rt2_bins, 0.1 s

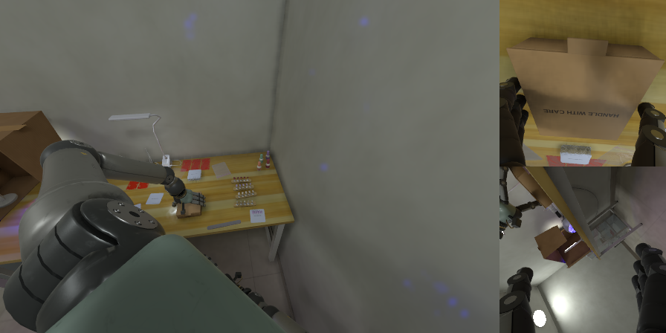R 164 319 772, -16 97 -16, -50 -22 -84, 126, tips 0 -75 145, 23 74 147, 0 74 147, -23 74 147. L 346 640 784, 19 18 -96, -71 71 -1, 126, tips 0 81 142, 23 -81 143, 0 -79 144, -23 -80 144. Camera 119 53 1573, 58 43 -69, 60 -80 0

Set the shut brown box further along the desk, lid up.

0 128 128 128 128 128 128 0 128 128 128 128 128 128 128 128 128 128 128 128 128 128 128 128 128 128 0 128 130 127 128 128 128 128 128 127 128 127 127
